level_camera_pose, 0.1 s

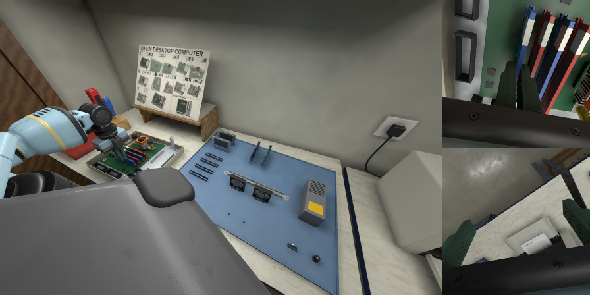R 402 109 -229, 0 100 0, -66 0 75, 110. L -433 460 459, 0 100 0, 42 0 91, 4. Base. Head 49 41. Camera 509, 0 66 75, 100 0 0
R600527193500600500434500575110 L392615365500600500542500591004 B500500500 E500500

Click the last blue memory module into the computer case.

L392616365500600500542500591000 E499500
